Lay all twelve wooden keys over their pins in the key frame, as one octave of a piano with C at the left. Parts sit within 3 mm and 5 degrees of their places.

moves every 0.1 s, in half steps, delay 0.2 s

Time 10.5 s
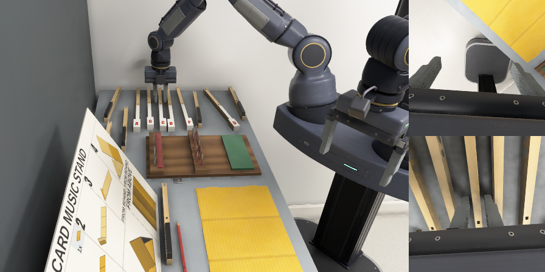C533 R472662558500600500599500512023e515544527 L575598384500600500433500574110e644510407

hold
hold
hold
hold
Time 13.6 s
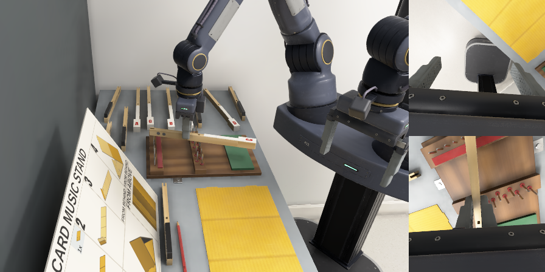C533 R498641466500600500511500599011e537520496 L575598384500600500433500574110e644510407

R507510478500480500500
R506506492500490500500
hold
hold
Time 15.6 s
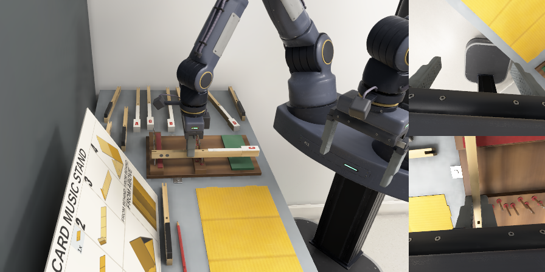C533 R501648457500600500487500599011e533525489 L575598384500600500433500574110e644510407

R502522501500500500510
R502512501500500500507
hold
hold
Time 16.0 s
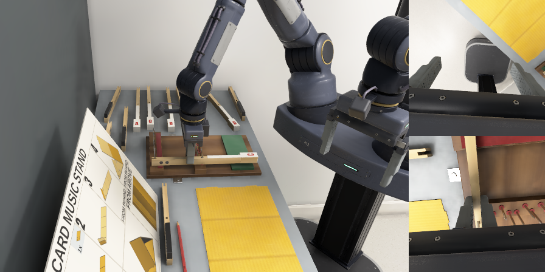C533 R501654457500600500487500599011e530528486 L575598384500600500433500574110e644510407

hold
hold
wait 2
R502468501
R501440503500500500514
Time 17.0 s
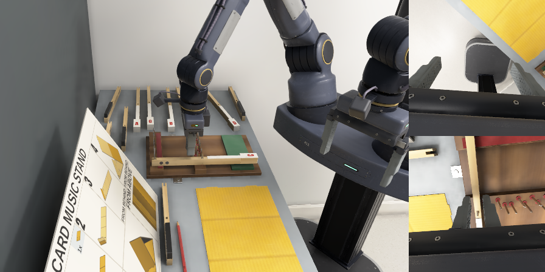C533 R501645458500600499489500599020e534523491 L575598384500600500433500574110e644510407

R515500568500532500500
R519500584500532500500
R521498595500532500500
R522498604500532500500
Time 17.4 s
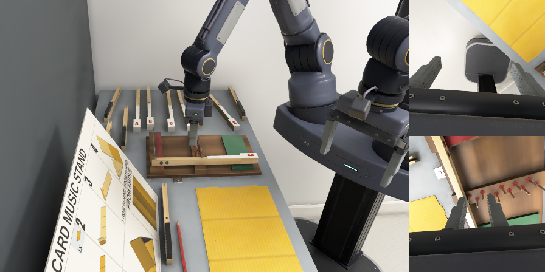C533 R503643468500600500509501600032e538519497 L575598384500600500433500574110e644510407

R523498606500532500500
R523500606502530501500
R525500608502532501500
R523498606500532500500
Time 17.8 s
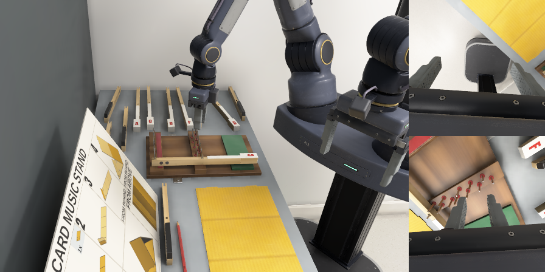C533 R508643490500600499533501594032e542515508 L575598384500600500433500574110e644510407

R522498608501532498500
R521498605501530498500
R523500606500532500500
R523500606502532501500
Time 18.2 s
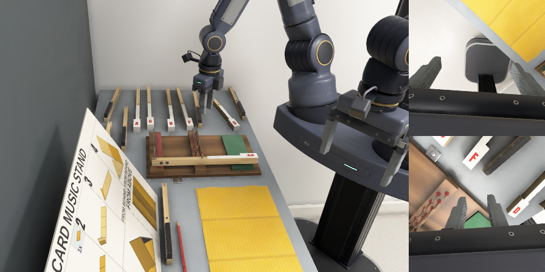C533 R512643513500600499555501584032e547513519 L575598384500600500433500574110e644510407

R523498606503532499500
R523500606501532498500
R522508596500530500500
R521516588502530501500
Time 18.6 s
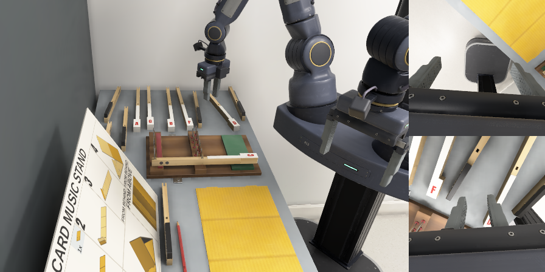C533 R518643540500600500575500566032e550514528 L575598384500600500433500574110e644510406

R516528573502532501500
R513540557500532500500
R510540540500526500500
R506530523502516501500
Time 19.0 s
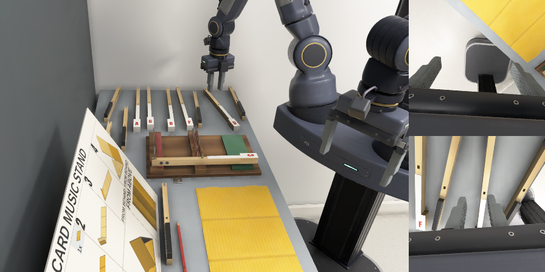C533 R521646556499600500587501549032e545517531 L575598384500600500433500574110e644510406

R505516511502508501500
hold
hold
R503498499500500500500
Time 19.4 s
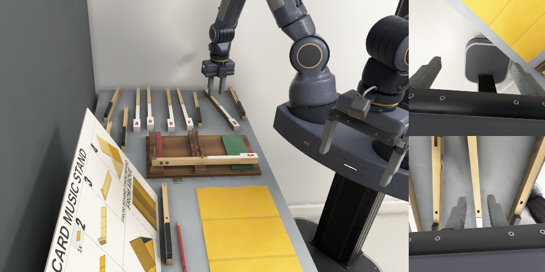C533 R523654562500600500593500536032e538523536 L575598384500600500433500574110e644510406

R503500499
R500516500
R500532500
R502536501
R503530499
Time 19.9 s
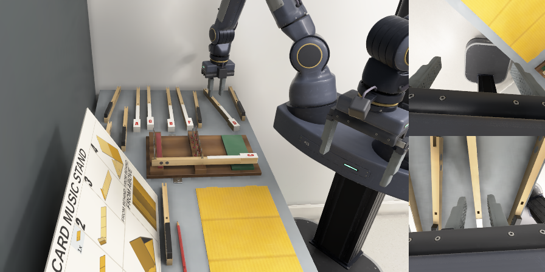C533 R523655562500600500593500536032e537524536 L575598384500600500433500574110e644510406

R503516499
hold
hold
R503498499500500500468
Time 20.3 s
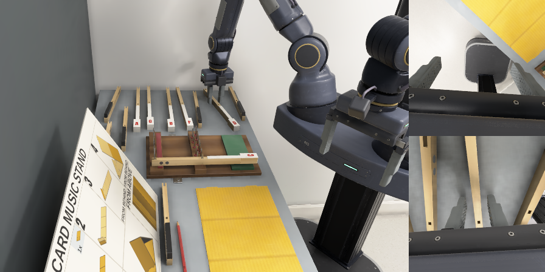C533 R522662562500600500593500536032e533529540 L575598384500600500433500574110e644510406

hold
hold
hold
hold
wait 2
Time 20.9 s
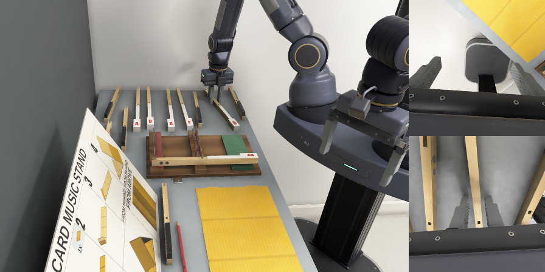C533 R523662562500600500593500536012e533529540 L575598384500600500433500574110e644510406

hold
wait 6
R503474499
R503448499
R501432491500494500500
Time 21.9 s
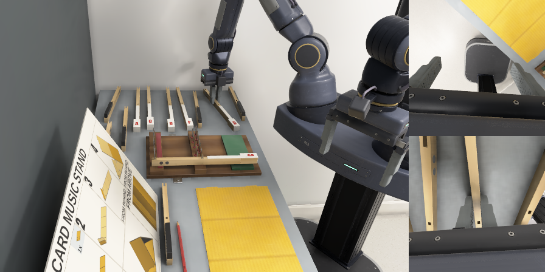C533 R523661562500600500593500536011e533529540 L575598384500600500433500574110e644510406

R499432480500484500500
R495432463500474500500
R489436447500468500500
R485460425500466500500
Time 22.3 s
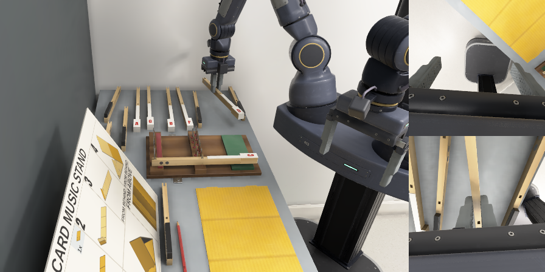C533 R522647559500600500590500543011e542519533 L575598384500600500433500574110e644510406

R481484409500466500500
R479498397498466499500
R478500396498466499500
R479498395500464500500
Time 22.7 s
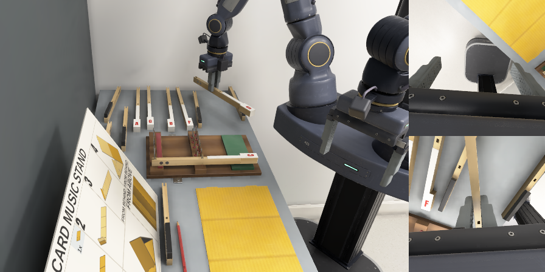C533 R518640541500600501576500565011e553512528 L575598384500600500433500574110e644510406

R477498394499464502500
R478498392497466501500
R479498395498466499500
R479498395500466500500e474508463
